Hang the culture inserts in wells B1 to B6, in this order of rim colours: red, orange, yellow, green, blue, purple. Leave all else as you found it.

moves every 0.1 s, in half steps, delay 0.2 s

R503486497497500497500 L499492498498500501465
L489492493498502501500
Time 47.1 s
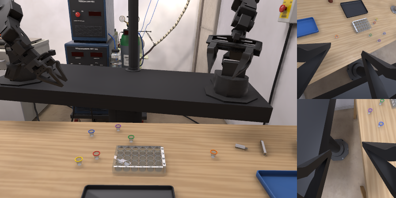C524 R431561419567574508508503400066 L554542392459574447415491553066

L475492486498504501500
L447496473496510501500
L417500459496514501500
L389508448496520501500
L366516441495524503500
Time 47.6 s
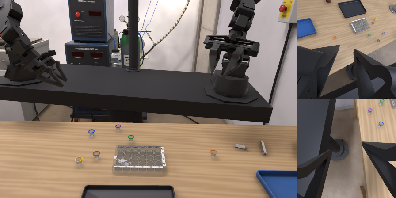C524 R431561419567574508508503400066 L549543390457574448417492556031

L355522436493528502500
L351526435493528502500
L351530435493528502500
L353536436495528503500
L353540436495528503500
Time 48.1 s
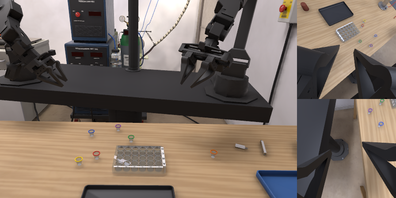C524 R431561419567574508508503400066 L524549379449573455428493570031

L351542437497526503500
L350544439497526503500
L351546443497526503500
L355552444497528503500
L359554443497528503500
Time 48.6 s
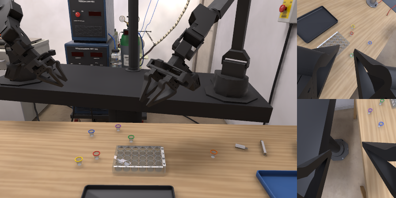C524 R431561419567574508508503400066 L497558368441572464443494582031

L371554446497524503500
L388554452497520503500
L414548463497516503500
L443542474495510503500
L465528481
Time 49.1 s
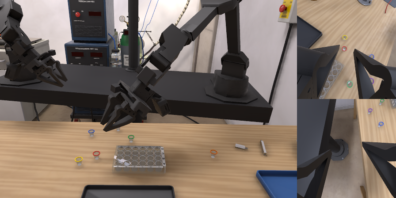C524 R431561419567574508508503400066 L474571359436572473456495590031

L480512489497502505500
L485496492
hold
hold
hold
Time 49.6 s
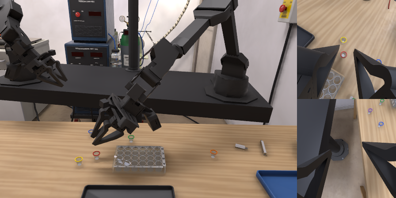C524 R431561419567574508508503400066 L471577357435571474459495591031

hold
L496496491498500501500
L500508492500498500500
L502522490500498498500
L504530491503498497500
L502528492
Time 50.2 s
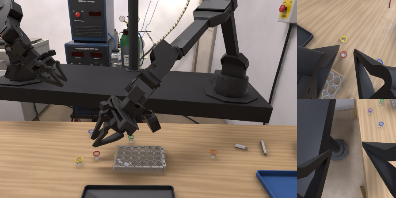C524 R431561419567574508508503400066 L471580358436572475459494591031

L500520492
L496506491
L496498491498498501500
hold
L494488490
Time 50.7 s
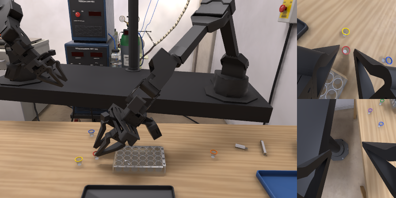C524 R431561419567574508508503400066 L472586358437574476458494591031

hold
hold
L494484490497500503500
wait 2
L494482490497500503486
hold
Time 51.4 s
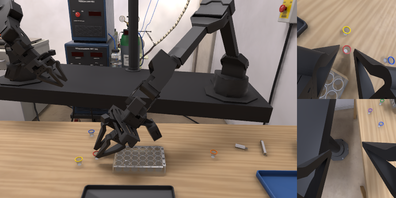C524 R431561419567574508508503400066 L472587358438575476458494590031

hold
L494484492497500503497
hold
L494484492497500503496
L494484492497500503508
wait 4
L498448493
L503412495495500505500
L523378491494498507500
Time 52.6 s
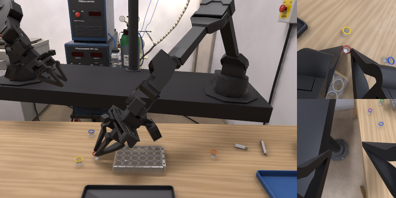C524 R431561419567574508508503400066 L472587358438575477458494591018

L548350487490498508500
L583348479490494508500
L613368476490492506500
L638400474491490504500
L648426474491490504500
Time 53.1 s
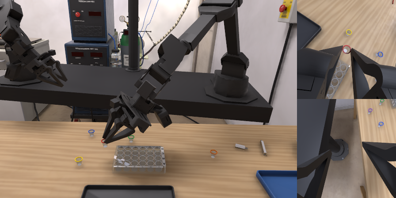C524 R431561419567574508508503400066 L483573357439575476456494590018

L640456474491488502500
L621484478491488502500
L588518486496490501500
L557538493498492500500
L530530497
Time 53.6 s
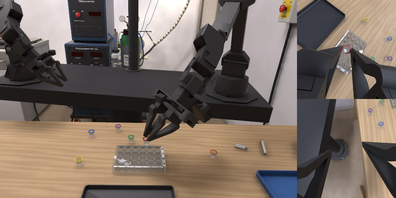C524 R431561419567574508508503400066 L508573353442576472452496587018

L513520497
hold
L503504497
hold
hold
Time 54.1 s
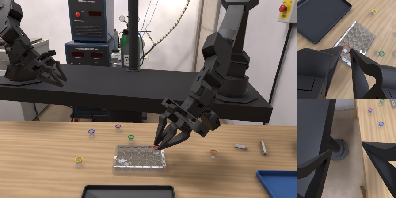C524 R431561419567574508508503400066 L511578353442576470450496586018

hold
L506504499
L510512500
L510522500
L507528498500498500500
L505528497
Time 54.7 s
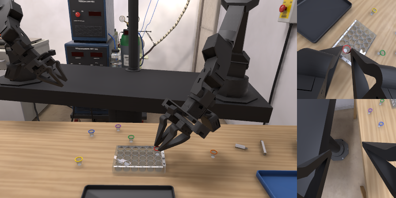C524 R431561419567574508508503400066 L512579354442576470450496587018

L503524497
L503516497
hold
L503504497
hold
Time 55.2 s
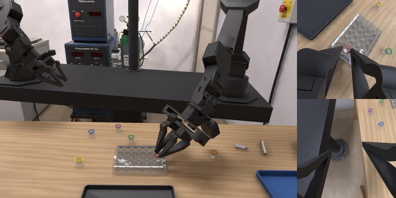C524 R431561419567574508508503400066 L512584354443576470450496587018

hold
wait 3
L502500499
hold
hold
hold
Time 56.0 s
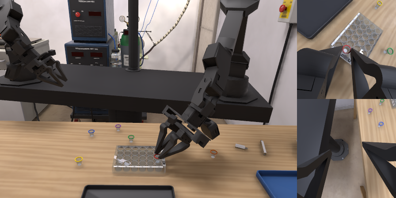C524 R431561419567574508508503400066 L512585354443576470450496586018

hold
hold
L503498497500498500513
hold
hold
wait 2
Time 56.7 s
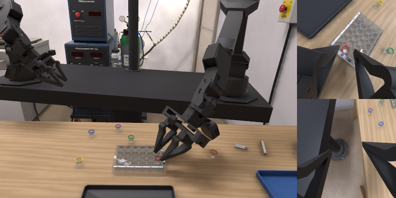C524 R431561419567574508508503400066 L512585354443577470450496586031

hold
L500464498495500503500
L504434499493500504500
L525406506490496506500
L552382513488490507500
L589386515486482507500
L617408518488476507500
L636440523488472507500
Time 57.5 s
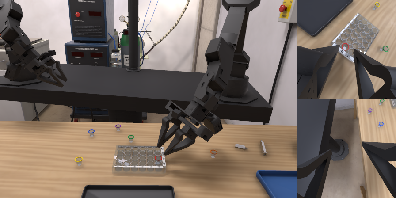C524 R431561419567574508508503400066 L517578356443576468447496585031

L644468525488472505500
L632504524493472504500
L612534521498476501500
L579544513500482502500
L548540505500486502500
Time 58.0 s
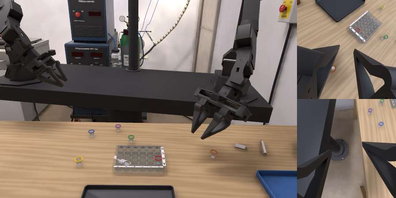C524 R431561419567574508508503400066 L542575362448574458435497576031

L524532502
L512522501
hold
hold
hold
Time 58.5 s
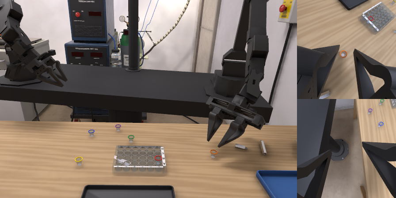C524 R431561419567574508508503400066 L549581363450574455431497572031

hold
hold
L504508501
L506516501
L507524504500498498500
L509528504
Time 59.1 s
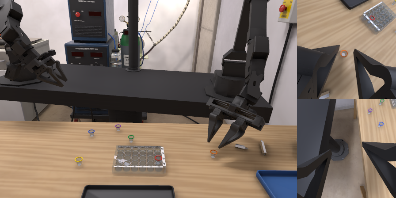C524 R431561419567574508508503400066 L550582363450574455431497572031

L505526503502498500500
L502522500501500502500
L500514500
L498508500
L498504500
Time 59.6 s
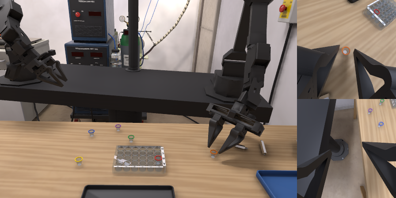C524 R431561419567574508508503400066 L550587363450574455431497572031

hold
hold
hold
hold
L498498500500500502486
hold
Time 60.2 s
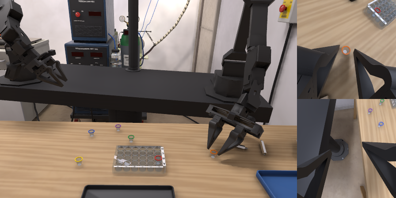C524 R431561419567574508508503400066 L550588363450574455430497572031

hold
L500498500500500500497
hold
hold
hold
hold
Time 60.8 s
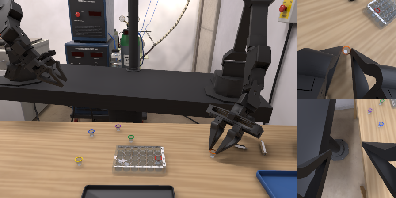C524 R431561419567574508508503400066 L550588363450574455431497572018

L498470491494500501500
L492442482489502502500
L477410478487504501500
L455384473485506503500
L425388470487510501500
L398408469492516500500
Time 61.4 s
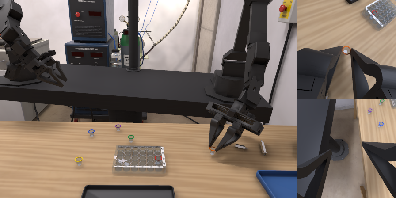C524 R431561419567574508508503400066 L548582363449574456431496572018

L377426466492520500500
L364438465491522502500
L358462466492520500500
L358488468494520501500
L372510467494518501500
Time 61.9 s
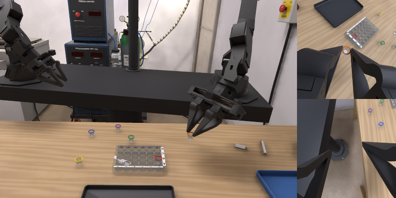C524 R431561419567574508508503400066 L527570358444573460438496579018

L394526468496514501500
L427534472
L454534477498504501500
L474522481
L485510486496502501500
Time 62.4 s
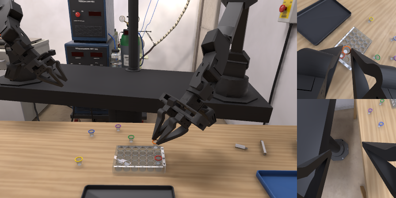C524 R431561419567574508508503400066 L509576354441573464445497584018

hold
hold
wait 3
L494494492498500501500
L491502496500500500500
L491512496
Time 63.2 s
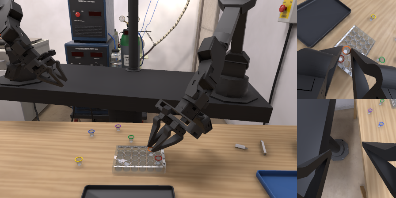C524 R431561419567574508508503400066 L508579353441573465446498584018

L493516496502500500500
L493516494500500500500
L494510492500500500500
L494502490
L494496490
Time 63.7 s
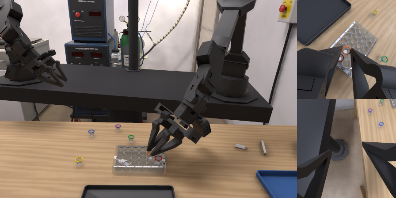C524 R431561419567574508508503400066 L507583354442574467447496584018

hold
hold
L494490490
hold
hold
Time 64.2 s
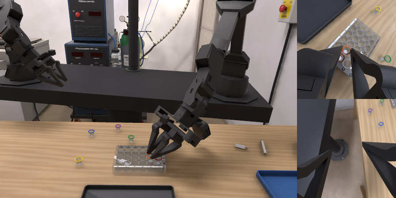C524 R431561419567574508508503400066 L507585354442575467447496584018

hold
L494488490498500501513
hold
hold
hold
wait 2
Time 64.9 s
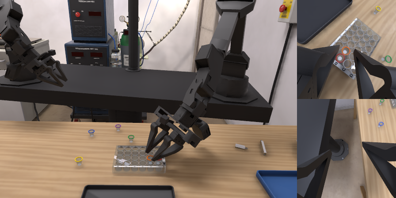C524 R431561419567574508508503400066 L507585353443575467447496584031

L490458491495500505500
L482428489490502506500
L462398489490504508500
L437376487487508509500
L406390490489512510500
L381422492492518506500
L364444492493520504500
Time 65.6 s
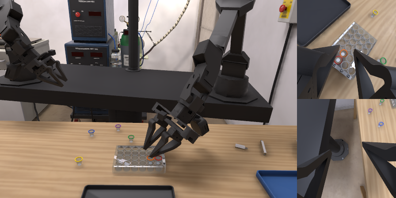C524 R431561419567574508508503400066 L503579353442575468447495585031

L358472492495520503500
L357490494495520503500
L359496495495520503500
L375508497495518503500
L396518495495514503500
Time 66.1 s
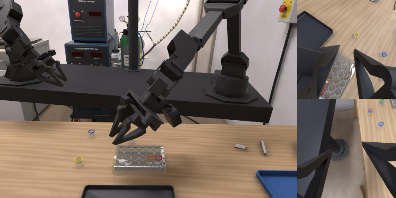C524 R431561419567574508508503400066 L479572352437573473457496590031

L425524494
L453524491497504505500
L471512491497502505500
hold
hold
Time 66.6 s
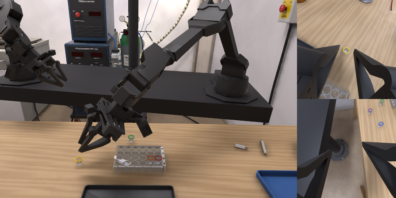C524 R431561419567574508508503400066 L464579351435572478464496593031

hold
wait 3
L488488497497500503500
L488496499
L485504501498502501500
L486508499500502502500
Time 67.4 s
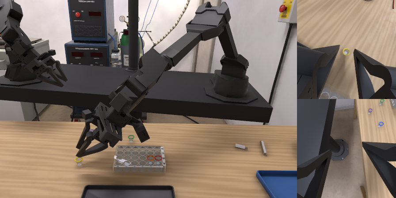C524 R431561419567574508508503400066 L463581351434572478464496593031

L486506497
L489502495
L491496496498500501500
L493490496
hold
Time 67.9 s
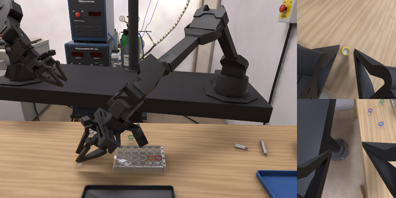C524 R431561419567574508508503400066 L462585352435573479464495593031

L491484496497500503500
hold
hold
hold
hold
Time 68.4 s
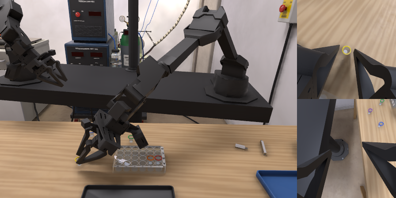C524 R431561419567574508508503400066 L462586352435573479464495593031

L491480496497500503486
hold
hold
L491480496497500503497
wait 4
L493448494495500505500
L498416493494500507500
L510386494
L528358496492498508500
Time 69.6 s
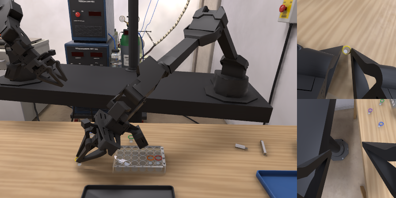C524 R431561419567574508508503400066 L462586352436574479464495593018

L555342493489494510500
L584348492487490509500
L611372494490490506500
L629396494490488506500
L635424496491488504500
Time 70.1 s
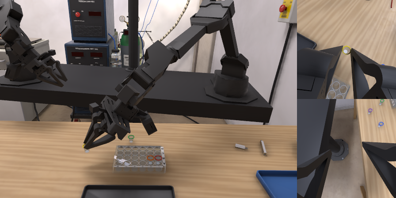C524 R431561419567574508508503400066 L471574353436574478462495593018

L629448496491486504500
L610472496491486504500
L585494496493488504500
L558518500496492501500
L534536504500494500500
